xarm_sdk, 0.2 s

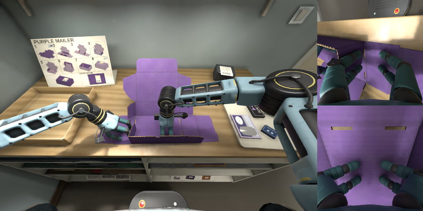R 421 -33 -3, 0 0 -100, -100 -2 0, 37, tips 19 -26 111, 19 26 111, -19 26 111, -19 -26 111. L 380 156 31, 1 -47 -88, -2 88 -47, 37, tips 18 28 131, 19 -26 131, -19 -27 130, -19 27 131. Base. Head 0 49. Camera 129 1 510, 66 0 -75, 0 -100 0
right.set_servo_cartesian([420.6, -33.4, -2.6, -179.8, 0.0, -88.7])
right.set_gripper_position(279)
right.move_thumb(18.6, -26.5, 110.8)
right.move_index(18.6, 26.3, 110.6)
right.move_middle(-18.6, 26.3, 110.6)
right.move_ring(-18.6, -26.4, 110.8)
left.set_servo_cartesian([380.1, 155.8, 31.0, -151.8, -0.1, -179.0])
left.set_gripper_position(284)
left.move_thumb(18.3, 27.6, 131.3)
left.move_index(18.6, -25.8, 130.7)
left.move_middle(-18.6, -26.6, 130.4)
left.move_ring(-18.6, 27.4, 131.4)
base.move(0.0, 0.0, 0.0)
head.move(0.0, 48.7)

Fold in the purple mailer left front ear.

right.set_servo_cartesian([420.0, -33.8, -12.8, -179.8, -0.1, -88.8])
right.set_gripper_position(329)
right.move_thumb(18.6, -30.0, 112.7)
right.move_index(18.6, 33.8, 114.5)
right.move_middle(-18.6, 35.1, 115.4)
right.move_ring(-18.6, -31.3, 113.6)
left.set_servo_cartesian([384.1, 114.5, 30.5, -151.7, 0.4, -179.0])
left.set_gripper_position(331)
left.move_thumb(18.2, 30.6, 131.3)
left.move_index(18.6, -30.8, 131.7)
left.move_middle(-18.6, -31.6, 131.4)
left.move_ring(-18.6, 30.4, 131.4)
base.move(0.1, 0.1, 0.0)
head.move(-0.1, 48.5)
